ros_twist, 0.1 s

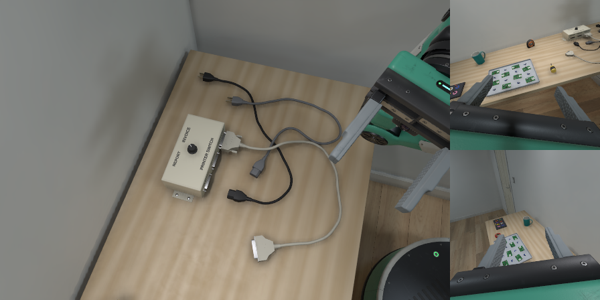R 461 -453 534, 94 29 -21, 31 -95 8, 70. L 515 71 340, 52 -76 -39, -85 -40 -35, 110. Camera 642 -414 875, -18 -39 -90, -85 52 -5

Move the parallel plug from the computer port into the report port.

right_twist: {linear: {x: 0.003, y: -0.125, z: -0.166}, angular: {x: 0.08, y: 0.23, z: -0.49}}
right_gripper: {position: 0.070}
left_twist: {linear: {x: 0.000, y: 0.000, z: 0.000}, angular: {x: 0.00, y: 0.00, z: 0.00}}
left_gripper: {position: 0.110}
